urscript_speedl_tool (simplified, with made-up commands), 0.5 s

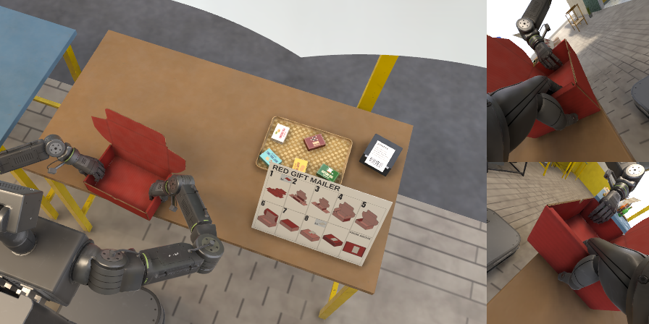R -241 1718 710, 0 100 0, -96 1 28, 3, tips 13 29 104, 22 46 102, 3 43 105, -10 42 101, -23 44 91. L -487 1698 784, 12 99 -8, -96 13 25, 11, tips 12 -24 104, 18 -47 102, 3 -50 103, -11 -53 101, -23 -57 91. Base. Camera 2533, 4 89 45, 100 -4 0

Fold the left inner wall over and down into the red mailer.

right: speedl(in_tool([0.000, 0.000, 0.000, 0.00, 0.00, 0.00]), a=5)
right: rq_move(255)
right: set_thumb([0.000, 0.000, 0.000])
right: set_index([0.000, 0.000, 0.000])
right: set_middle([0.000, 0.000, 0.000])
right: set_ring([0.000, 0.000, 0.000])
right: set_little([0.000, 0.000, 0.000])
left: speedl(in_tool([0.049, 0.000, 0.009, -0.23, 0.55, -0.04]), a=5)
left: rq_move(245)
left: set_thumb([0.003, -0.010, -0.002])
left: set_index([0.000, -0.007, 0.003])
left: set_middle([0.000, -0.002, 0.003])
left: set_ring([0.000, 0.003, 0.003])
left: set_little([0.000, 0.000, 0.000])
set_base([0.000, 0.000, 0.000])
